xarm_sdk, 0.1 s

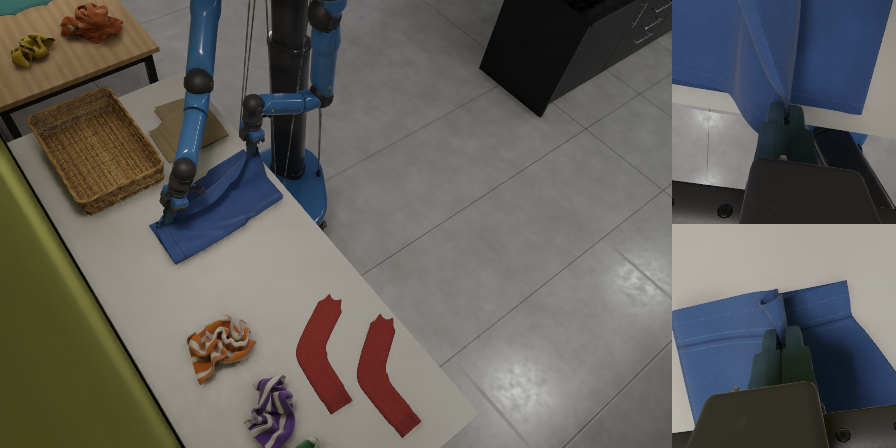R 730 -66 895, 38 -22 -90, -50 -86 0, 5. L 350 64 931, 8 -5 -100, -50 -87 0, 3. Base. Camera 1568 777 2554, -54 -15 -83, -38 92 8
right.set_servo_cartesian([729.7, -65.5, 895.2, 179.9, -25.8, -30.2])
right.set_gripper_position(44)
left.set_servo_cartesian([350.1, 63.9, 931.2, 179.9, -5.6, -29.8])
left.set_gripper_position(24)
base.move(0.0, 0.0, 0.0)

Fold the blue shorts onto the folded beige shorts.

right.set_servo_cartesian([727.9, -69.4, 891.9, 181.9, -25.2, -30.5])
right.set_gripper_position(56)
left.set_servo_cartesian([346.8, 57.9, 925.9, 181.0, -5.4, -29.9])
left.set_gripper_position(26)
base.move(-0.1, -0.1, 0.0)
